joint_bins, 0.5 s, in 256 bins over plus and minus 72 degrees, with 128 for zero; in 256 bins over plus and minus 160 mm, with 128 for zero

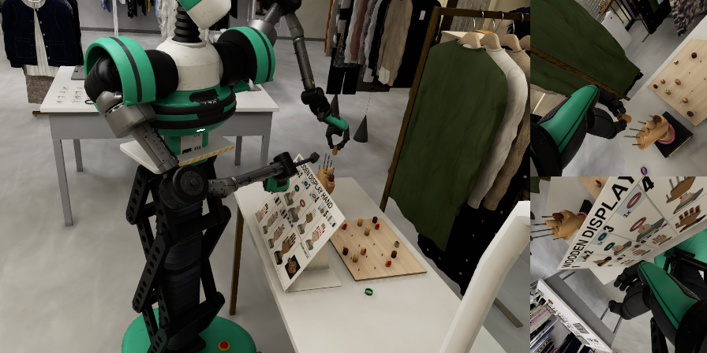R joints 41 -7 -87 80 82 -64 95, 99 291 260, -88 46 -12, 22 18 -96, 28, tips 15 25 124, 21 69 125, 4 68 125, -12 69 122, -28 71 109. L joints 31 133 -93 133 2 -34 122, 144 578 295, -6 15 -99, -68 -73 -7, 10, tips 15 -34 124, 24 -59 125, 6 -60 125, -10 -43 56, -22 -42 51. Torso joints 454. Base. Camera 909 -697 937, -57 67 -48, 72 69 10

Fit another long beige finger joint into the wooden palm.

128 128 128 128 128 128 128 75 128 128 128 128 128 128 128 128 128 128 128 128 128 128 128 134 131 119 127 117 133 130 0 128 131 129 128 127 128 128 127 128 128 128 128 128 128 128 128 128 128 128
